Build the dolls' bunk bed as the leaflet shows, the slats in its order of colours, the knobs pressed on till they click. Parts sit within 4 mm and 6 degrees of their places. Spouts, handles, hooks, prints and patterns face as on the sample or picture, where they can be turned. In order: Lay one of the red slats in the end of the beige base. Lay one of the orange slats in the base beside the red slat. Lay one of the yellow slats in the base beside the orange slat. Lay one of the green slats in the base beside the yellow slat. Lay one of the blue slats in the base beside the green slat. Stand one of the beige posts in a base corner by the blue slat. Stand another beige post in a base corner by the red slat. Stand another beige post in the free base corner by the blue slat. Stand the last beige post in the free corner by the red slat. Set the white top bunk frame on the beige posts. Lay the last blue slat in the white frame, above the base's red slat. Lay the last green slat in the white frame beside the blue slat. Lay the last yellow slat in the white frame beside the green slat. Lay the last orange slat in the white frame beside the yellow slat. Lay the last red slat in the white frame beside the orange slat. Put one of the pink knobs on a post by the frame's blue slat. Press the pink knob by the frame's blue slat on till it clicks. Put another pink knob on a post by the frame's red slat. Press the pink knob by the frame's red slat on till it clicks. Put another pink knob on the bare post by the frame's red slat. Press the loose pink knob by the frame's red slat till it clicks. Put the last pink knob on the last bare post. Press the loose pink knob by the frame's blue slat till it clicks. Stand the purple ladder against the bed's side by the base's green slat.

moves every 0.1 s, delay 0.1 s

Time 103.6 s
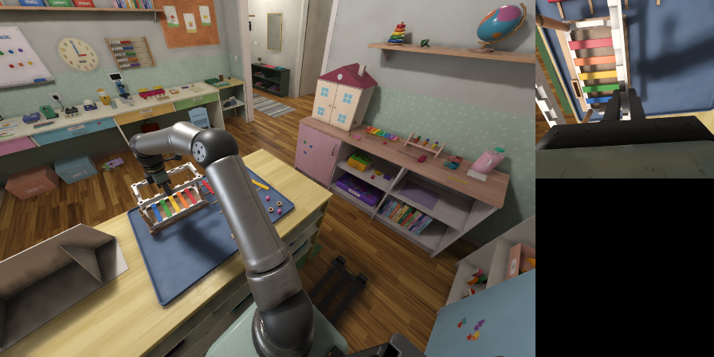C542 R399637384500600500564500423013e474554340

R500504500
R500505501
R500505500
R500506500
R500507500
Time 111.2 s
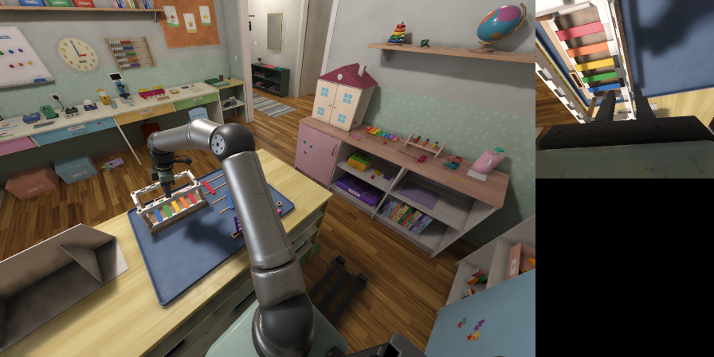C542 R398636383479597487555500417030e484552344

R520496511501520497500
R520497511501519497500
R521498512501519497500
R521500512500519497500
R520500511500519498500
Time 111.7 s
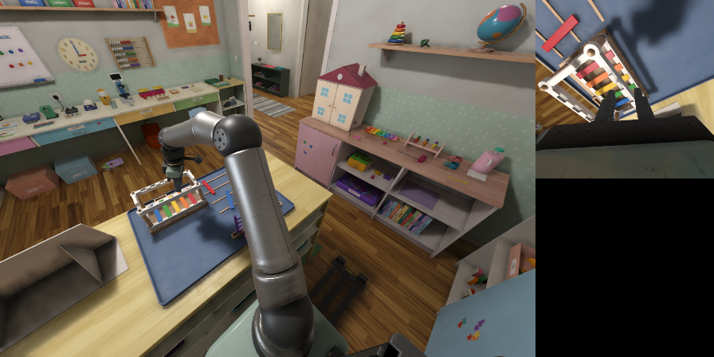C542 R411633390482598497518500402030e488545338

R521501511500519498500
R521501511500519497500
R521501511500519497500
R520502511500519497507
R521502511499519497500
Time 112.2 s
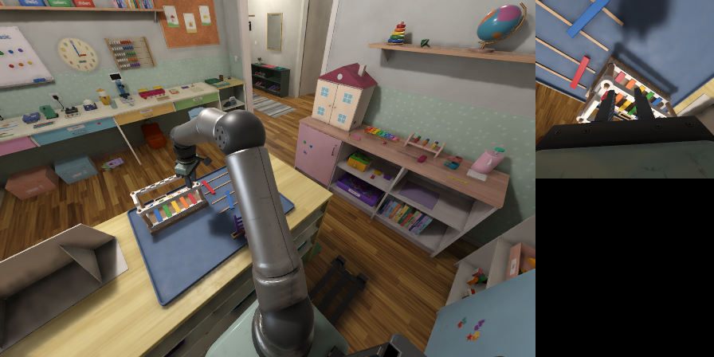C542 R422633396486599503481500402030e490542335

R521504511499519497500
R520504510499519498500
R520505510499519498500
R521507510498519497500
R521509510498519497500
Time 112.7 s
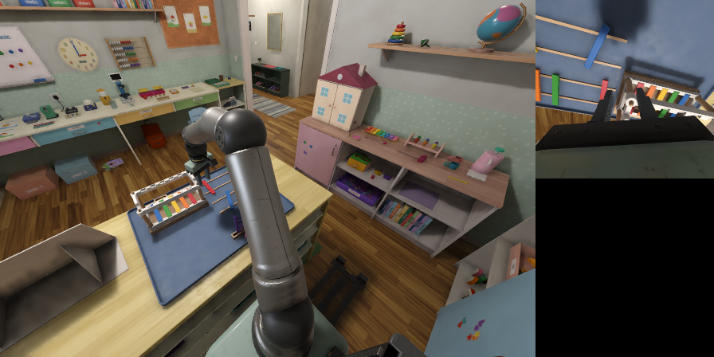C542 R432635401492600505450500413037e490541334

R521511510499519498500
R521514510498519498500
R521518510498519498500
R520523510498519499500
R520532509498519499500
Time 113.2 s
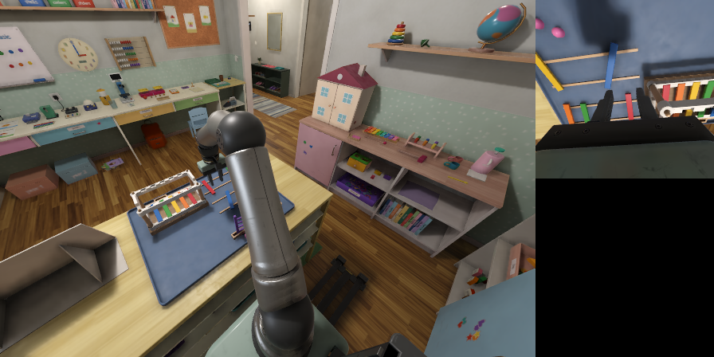C542 R445642407498600503420500440037e490544337

R518541509498516499500
R512547506499511499500
R508544503499507499500
R503533501e499515513
R501519501
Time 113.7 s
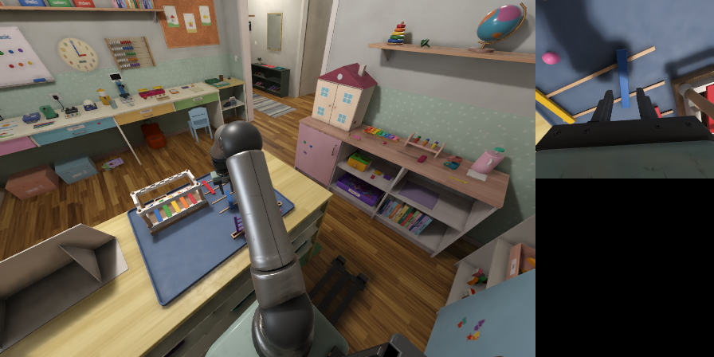C542 R453664411500600500407500462037e487553346

R500508500
hold
hold
hold
R500507500
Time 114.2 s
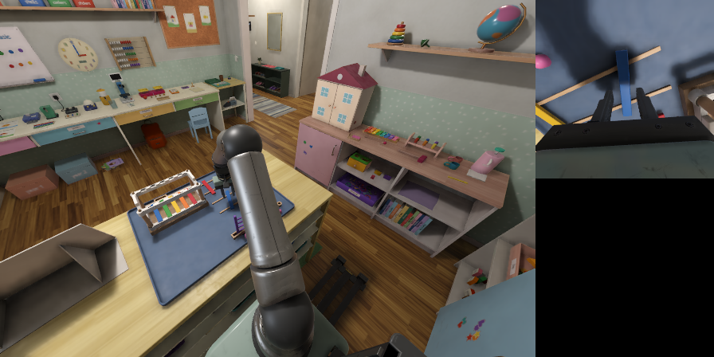C542 R453669411500600500407500463037e487556348

R500514500
R500517500
R500516499
R500510500
R500503500
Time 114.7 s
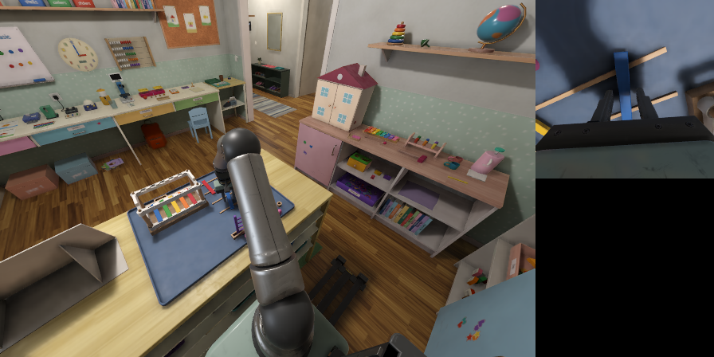C542 R453676411500600500407500463037e486559350

hold
R500500500500500500463
hold
hold
hold
R500499500
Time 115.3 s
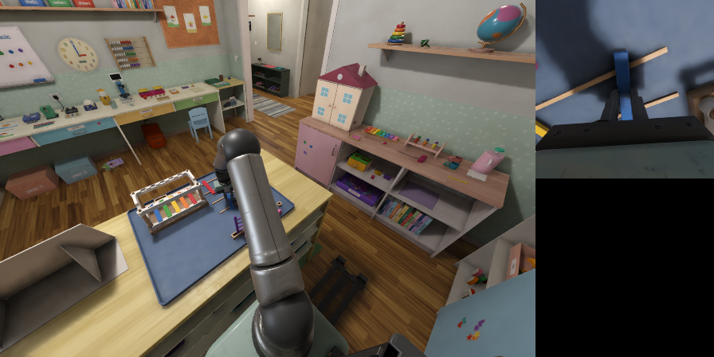C542 R453677411500600500407500463018e486560351

R500493500
R500484500
R499471500
R497461500
R494454500500499500500
